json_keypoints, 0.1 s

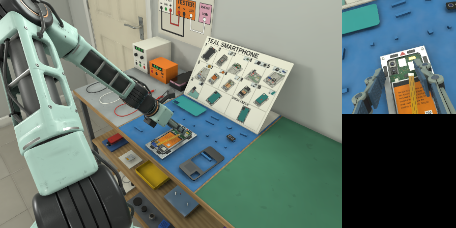R 578 -1 45, 51 -35 -79, -53 -85 3, 56. Base. Camera -120 -171 647, 77 21 -60, 26 -96 0
{"arm": {"points": [517.1, 40.6, 139.1, 598.3, 31.3, 43.3, 558.2, -33.3, 45.8]}, "base": [0.0, 0.0, 0.000]}

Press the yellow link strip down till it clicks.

{"arm": {"points": [517.2, 40.7, 133.0, 598.3, 31.3, 37.3, 558.2, -33.3, 39.8]}, "base": [0.0, 0.1, 0.000]}
